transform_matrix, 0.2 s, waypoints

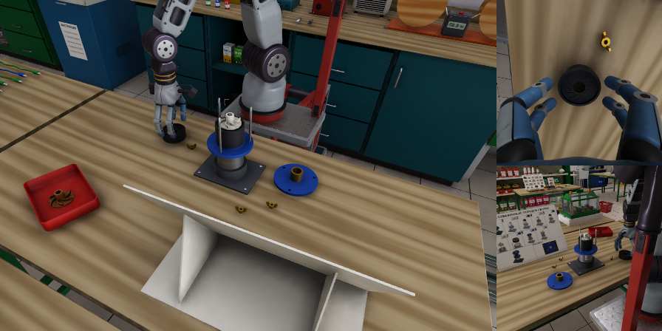R 609 -179 49, 0 0 -100, 97 26 0, 77, tips 18 -47 147, 18 46 147, -18 46 147, -18 -46 147. Base. Camera 1255 375 611, -68 -30 -66, -43 90 3
matrix: -0.257 0.966 -0.001 0.609 0.966 0.257 0.002 -0.179 0.002 0.000 -1.000 0.049; gripper: 0.077; thumb: 0.018 -0.047 0.147; index: 0.018 0.046 0.147; middle: -0.018 0.046 0.147; ring: -0.018 -0.046 0.147
base: 0.000 0.000 0.000

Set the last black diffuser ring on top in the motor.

matrix: -0.257 0.966 0.000 0.609 0.966 0.257 0.001 -0.179 0.001 0.000 -1.000 0.045; gripper: 0.078; index: 0.018 0.047 0.147; middle: -0.018 0.047 0.147; ring: -0.018 -0.047 0.147
